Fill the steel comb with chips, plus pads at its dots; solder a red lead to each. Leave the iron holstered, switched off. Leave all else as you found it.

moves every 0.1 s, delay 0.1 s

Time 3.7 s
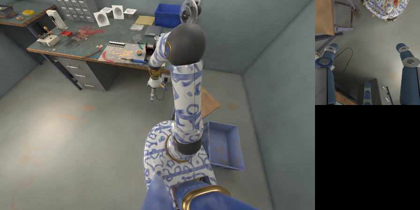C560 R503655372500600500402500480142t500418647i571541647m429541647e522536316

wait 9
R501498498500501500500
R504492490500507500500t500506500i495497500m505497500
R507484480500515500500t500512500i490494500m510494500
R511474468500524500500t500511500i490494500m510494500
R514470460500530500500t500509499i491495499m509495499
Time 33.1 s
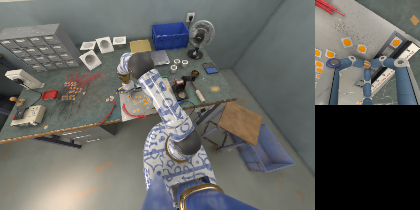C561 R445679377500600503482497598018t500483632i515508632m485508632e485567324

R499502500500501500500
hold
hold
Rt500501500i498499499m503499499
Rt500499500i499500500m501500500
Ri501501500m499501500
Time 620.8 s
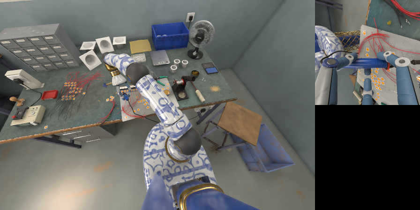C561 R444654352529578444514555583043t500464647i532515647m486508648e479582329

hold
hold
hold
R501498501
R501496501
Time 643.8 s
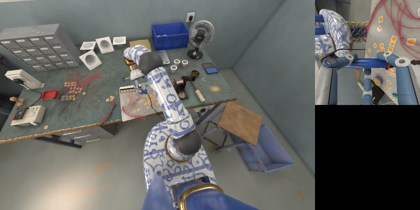C561 R475649359533571437516561578043t500464647i532515647m486509648e493573334

hold
hold
hold
hold
hold
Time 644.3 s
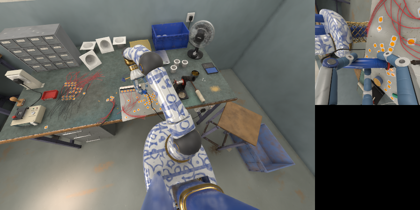C561 R475649359533571437516561578043t500464647i532515647m486509648e493573334

hold
hold
hold
R506498506500491500500
R513498512500480500500
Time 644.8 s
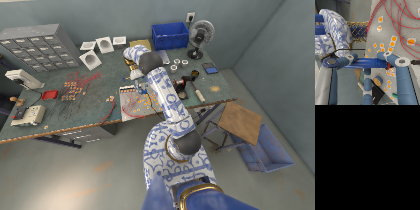C561 R475649359533571437516561578043t500464647i532515647m486509648e493573334

R518499520500470500500
R521500526501462500500
R519501532501458501500
R514502534501458501500
R509503531501465500500
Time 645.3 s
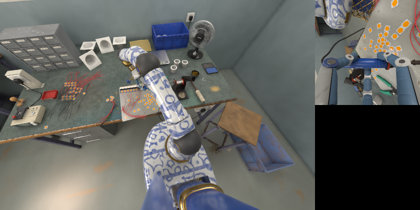C561 R483649369556571459480561577043t500464647i532515647m486509648e490573332

R504503524501473500500
R502502514501484500500
hold
R500499501
hold
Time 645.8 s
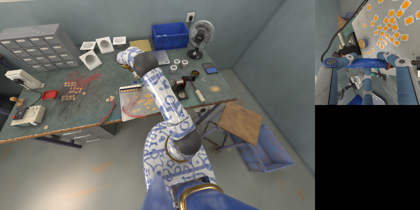C561 R487650381568572489446560560043t500464647i532516647m486509648e489570330

hold
hold
hold
hold
hold
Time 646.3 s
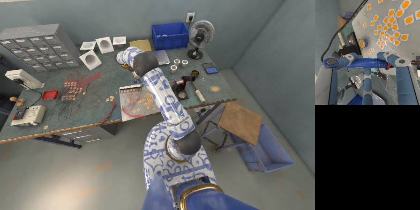C561 R487650382568572489446560560043t500464647i532516647m486509648e489570330

hold
hold
R501500499
R501501498
R501502498
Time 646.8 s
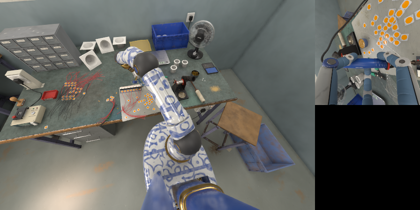C561 R487650381568572489446560560043t500464647i532516647m486509648e489570330

hold
R500501500
hold
hold
hold
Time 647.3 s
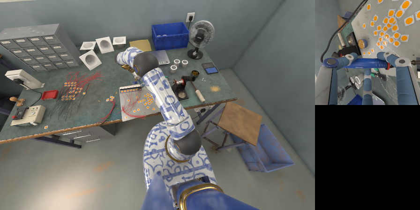C561 R487651381568572489446560560043t500464647i532516647m486509648e489570330

hold
hold
hold
R501500500
hold
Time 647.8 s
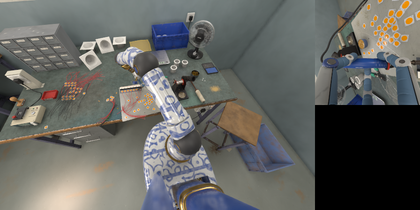C561 R487651381568572489446560560043t500464647i532516647m486509648e489570330

R502500500
hold
hold
R501499501
hold
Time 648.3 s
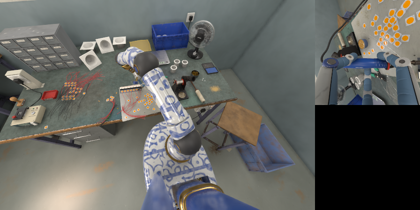C561 R488651381568572489446560560043t500464647i532516647m486509648e489570330

hold
hold
hold
hold
hold
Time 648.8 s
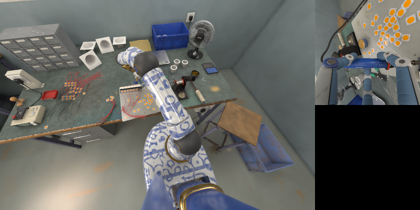C561 R488651381568572489446560560043t500464647i532516647m486509648e489570330

hold
R500498499
R500497499
R502495499
R505494498e507495500
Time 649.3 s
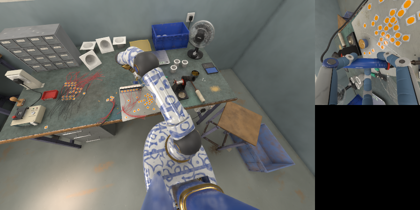C561 R488651381568572489446560560043t500464647i532516647m486509648e489570330

Re506496501
hold
hold
hold
hold
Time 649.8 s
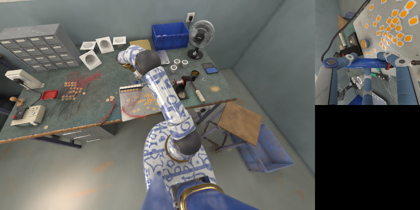C561 R489649381568572489446560560043t500464647i532516647m486509648e491568330

hold
hold
hold
hold
hold
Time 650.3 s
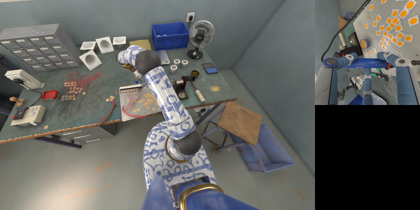C561 R489649381568572489446560560043t500464647i532516647m486509648e491568330

hold
hold
hold
R506498503
R510497506
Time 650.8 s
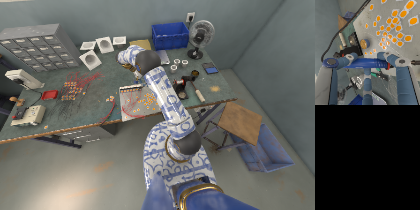C561 R489649381568572489446560560043t500464647i532516647m486509648e491568330

R509498505
R503499502
hold
hold
hold
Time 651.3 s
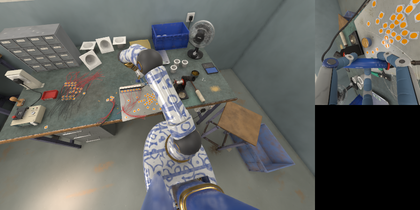C561 R492649382568572489446559560043t500464647i532516647m486509648e492568330

hold
hold
R500492493500507501500
R499486484500516502500
R498487475500526504500
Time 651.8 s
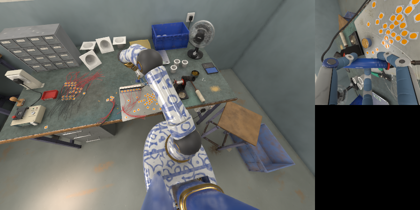C561 R492649382568572489447560560043t500464647i532516647m486509648e493567330

R494494470501533506500
R487498470504537506500
R478499471506537504500
R466501476508535500500
R459506483512530496500
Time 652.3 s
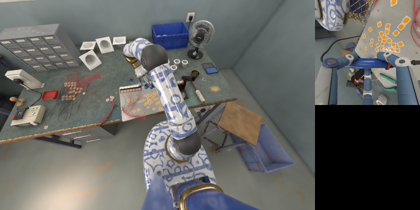C561 R485645366546579460485552584043t500464647i532516647m486509648e497562329

R466515502521517496500
R479524520530503498500
R488529531531495499500
R491532536528493499500
R492534538526493499500
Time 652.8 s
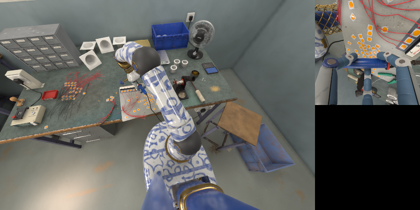C561 R471654370540590483508515598043t500464647i532516647m486509648e489561323

R493532538524494500500
R493526532519495500500
R495520525514496500500
R497511515508497500500
hold
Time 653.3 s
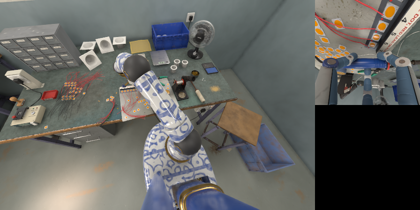C561 R468669388542589518500480598043t500464647i532516647m486508648e481568321

hold
hold
hold
hold
hold
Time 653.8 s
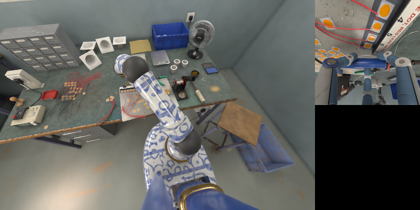C561 R468670390542588521498477597043t500464647i532516647m486508648e480568321

hold
R500498499
R501492490496501500500
R501483480490502501500
R502473469483504501500
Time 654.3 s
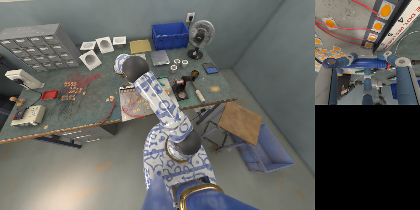C561 R468669388542589520499479598043t500464647i532516647m486508648e481567321

R502467461477505501500
R501464458472506501500
R501463459469507501500
R504467464464509501500
R509473469461509502500
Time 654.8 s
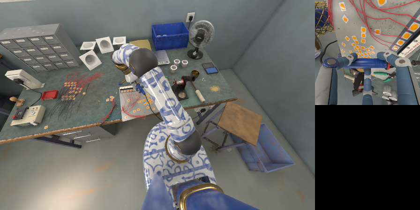C561 R468654371540591485506513599043t500464647i532516647m486508648e488562323

R524481476468507502500
R539485481478505501500
R551488487488503500500
R556492495
R559495497
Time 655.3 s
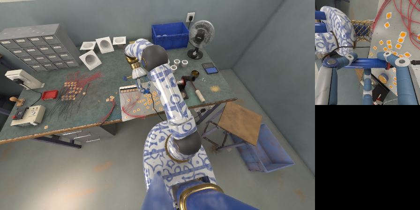C561 R479643356533572439515559579043t500464647i532516647m486509648e498563330

R560497496
R559498494
R559499493
R559500492
R557501492
